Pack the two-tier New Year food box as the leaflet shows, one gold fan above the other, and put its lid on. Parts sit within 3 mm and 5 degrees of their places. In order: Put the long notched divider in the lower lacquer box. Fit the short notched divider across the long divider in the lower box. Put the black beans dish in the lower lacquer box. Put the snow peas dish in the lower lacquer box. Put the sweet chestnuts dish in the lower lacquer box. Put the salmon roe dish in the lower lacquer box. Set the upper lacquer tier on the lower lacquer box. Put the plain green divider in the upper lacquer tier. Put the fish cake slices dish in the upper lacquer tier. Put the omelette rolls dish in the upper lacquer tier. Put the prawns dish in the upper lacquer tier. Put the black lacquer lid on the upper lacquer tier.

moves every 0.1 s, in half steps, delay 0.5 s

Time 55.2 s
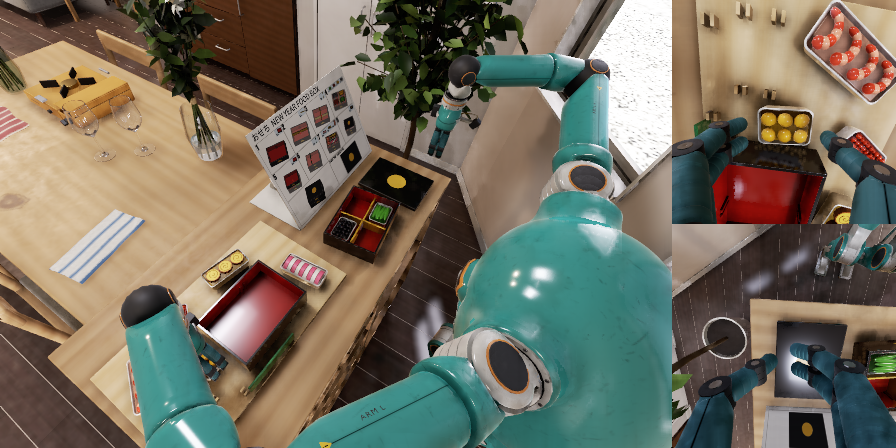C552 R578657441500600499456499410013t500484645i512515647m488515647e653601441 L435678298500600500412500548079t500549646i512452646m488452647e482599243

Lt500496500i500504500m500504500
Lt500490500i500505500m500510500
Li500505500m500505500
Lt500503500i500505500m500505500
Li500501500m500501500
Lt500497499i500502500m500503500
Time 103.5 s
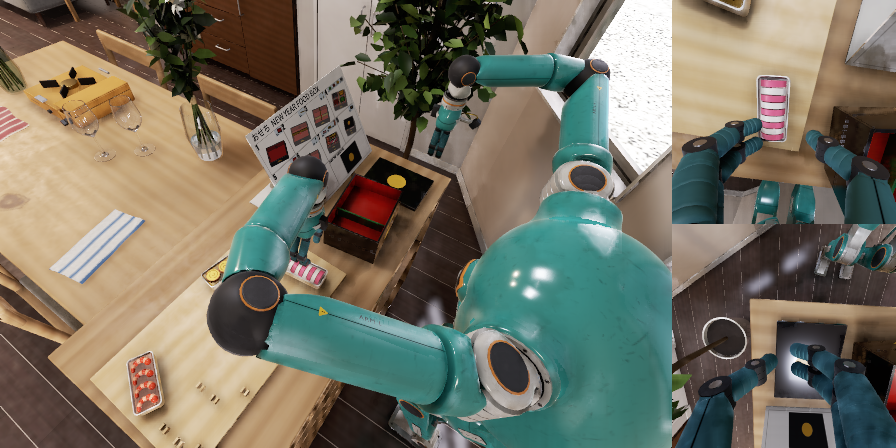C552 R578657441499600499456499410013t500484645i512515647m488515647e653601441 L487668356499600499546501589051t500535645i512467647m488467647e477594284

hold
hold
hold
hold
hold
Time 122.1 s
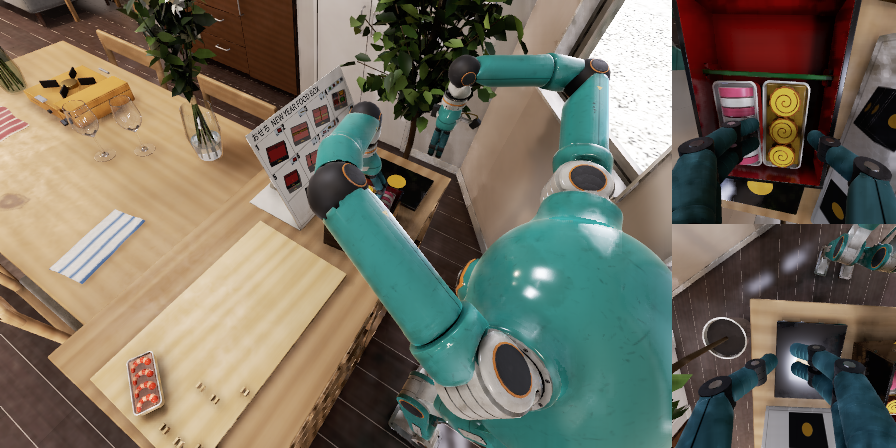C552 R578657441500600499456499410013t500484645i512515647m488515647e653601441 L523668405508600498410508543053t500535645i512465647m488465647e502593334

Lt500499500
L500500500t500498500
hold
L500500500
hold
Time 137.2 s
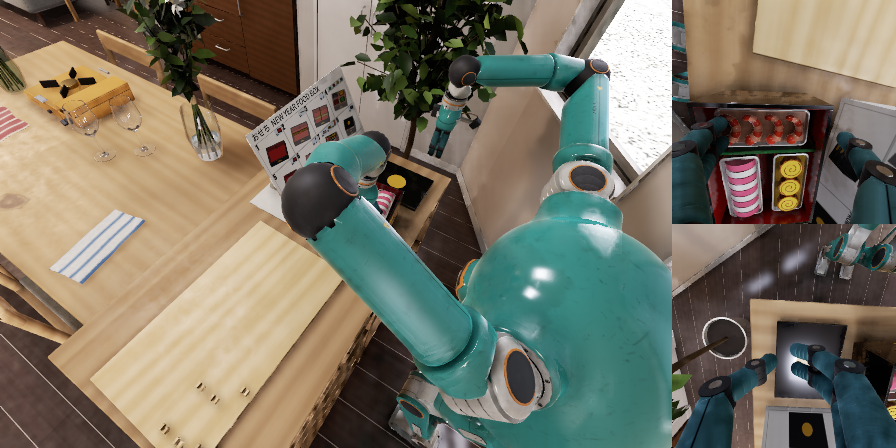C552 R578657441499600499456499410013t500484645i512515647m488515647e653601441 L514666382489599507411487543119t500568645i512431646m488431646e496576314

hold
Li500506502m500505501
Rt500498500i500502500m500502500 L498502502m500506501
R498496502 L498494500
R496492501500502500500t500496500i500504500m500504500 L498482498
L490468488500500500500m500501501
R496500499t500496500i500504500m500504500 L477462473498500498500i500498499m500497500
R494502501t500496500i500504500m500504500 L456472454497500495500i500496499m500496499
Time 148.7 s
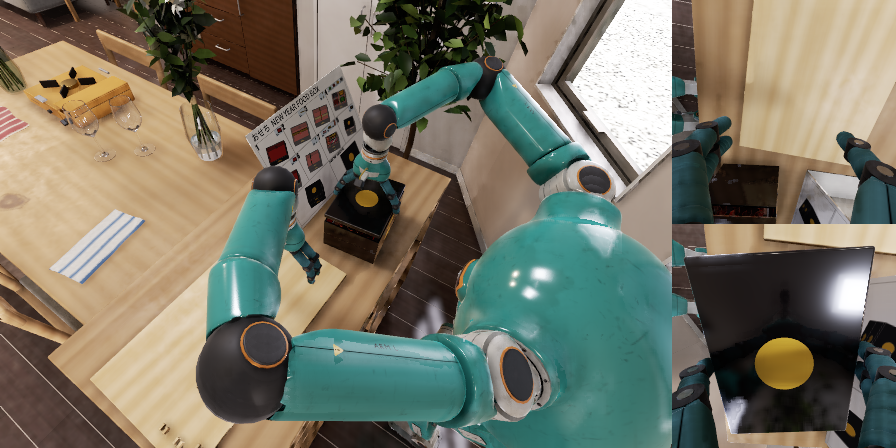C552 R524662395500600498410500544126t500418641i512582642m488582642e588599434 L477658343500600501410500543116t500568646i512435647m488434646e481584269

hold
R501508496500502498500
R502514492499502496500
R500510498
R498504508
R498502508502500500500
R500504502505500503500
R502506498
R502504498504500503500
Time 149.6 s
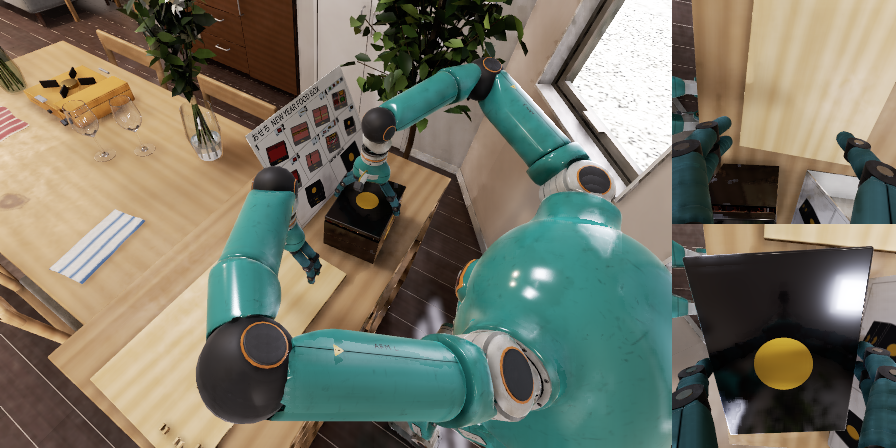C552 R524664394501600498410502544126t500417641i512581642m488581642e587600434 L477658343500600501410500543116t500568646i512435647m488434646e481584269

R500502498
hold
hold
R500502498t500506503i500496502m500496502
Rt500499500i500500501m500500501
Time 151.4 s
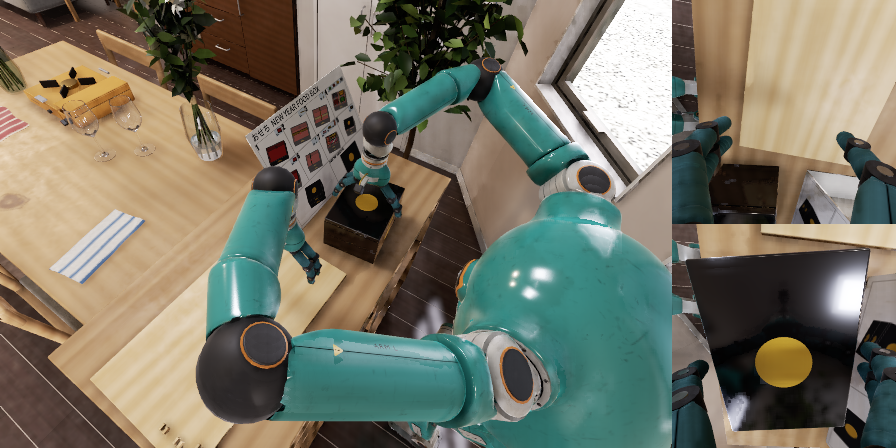C552 R524661394499600501410499544126t500412637i512587639m488587639e587599434 L477658343500600501410500543116t500568646i512435647m488434646e481584269

R517482495
hold
hold
hold
hold
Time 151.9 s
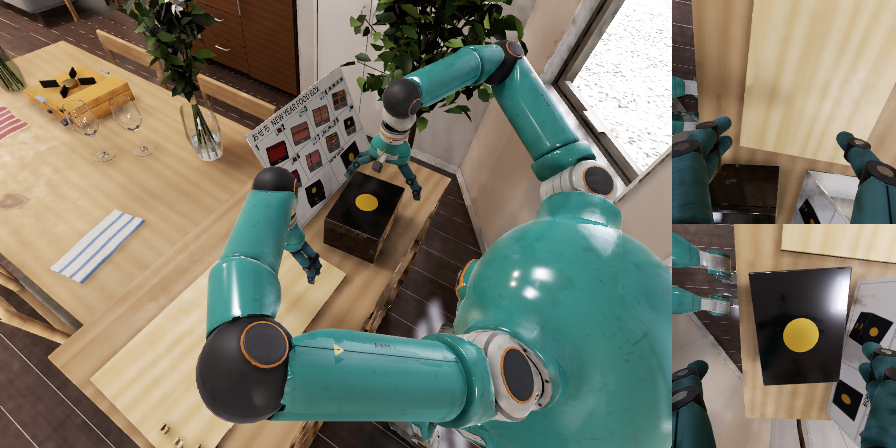C552 R533644391499600501410498544126t500411637i512587638m488587638e595589434 L477658343500600501410500543116t500568646i512435647m488434646e481584269

hold
hold
hold
hold
hold
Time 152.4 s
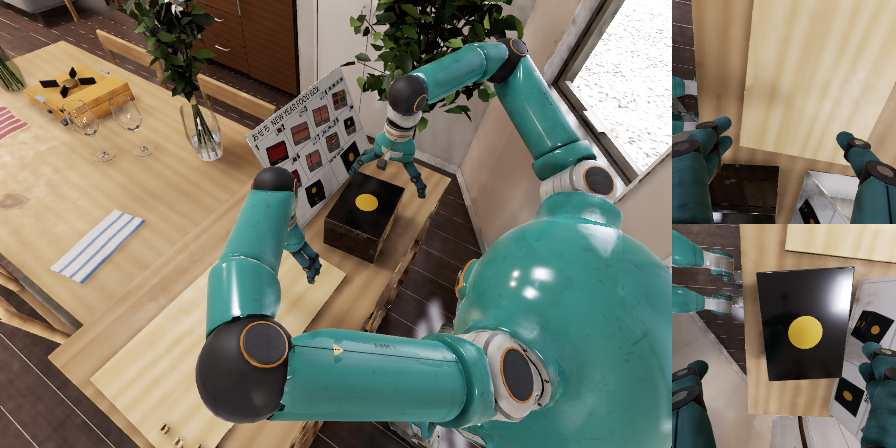C552 R534643391499600501410499544126t500411637i512587638m488587638e595589434 L477658343500600501410500543116t500568646i512435647m488434646e481584269

hold
hold
hold
hold
hold
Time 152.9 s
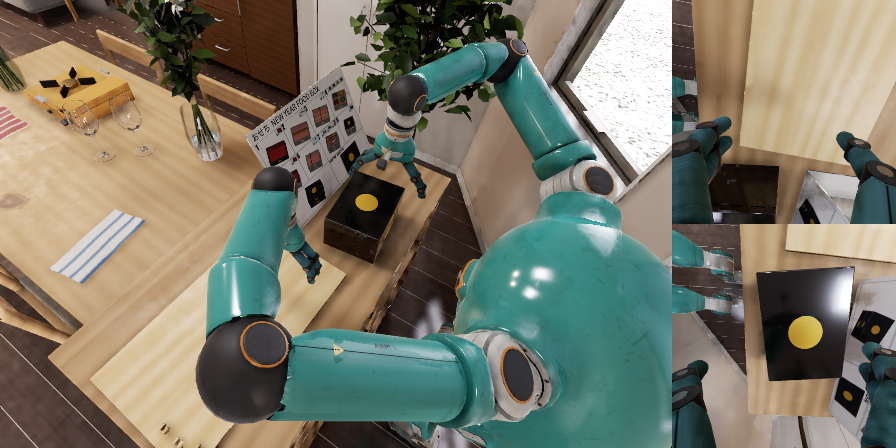C552 R534643391499600501410499544126t500411637i512587638m488587638e595589434 L477658343500600501410500543116t500568646i512435647m488434646e481584269

done
